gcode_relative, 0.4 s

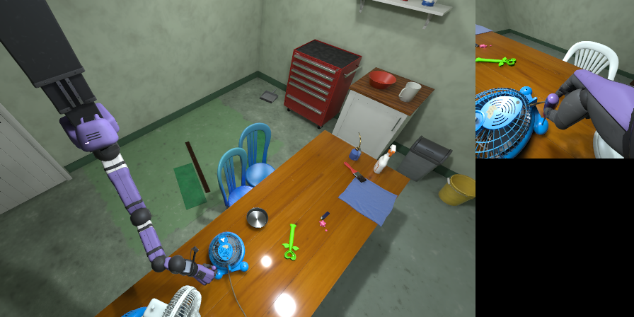R 640 86 966, -12 46 -88, 99 17 -5, 1, tips 18 31 121, 16 63 122, 7 32 70, -8 28 65, -17 31 56. Base. Camera 967 -40 2238, -48 44 -76, 68 73 0

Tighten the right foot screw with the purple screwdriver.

G91 G1 X-0.8 Y-1.7 Z0.3 A-0.8 B1.9 C-22.5 S0.0
